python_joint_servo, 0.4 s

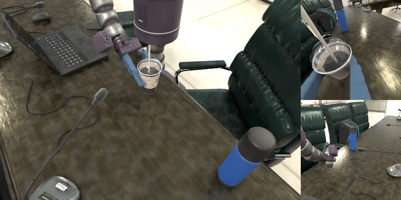R joints -40 21 28 27 73 13 6, 423 450 847, 0 86 -52, 100 0 -1, 84. Torso joints 234. Camera 768 942 1449, -40 -51 -76, -81 59 3
arm.servo_j([-0.703, 0.372, 0.496, 0.467, 1.278, 0.219, 0.096])
arm.gripper.move(0.084)
torso.move(0.234)

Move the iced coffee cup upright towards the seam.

arm.servo_j([-0.979, 0.383, 0.498, 0.416, 1.455, 0.229, 0.218])
arm.gripper.move(0.076)
torso.move(0.235)
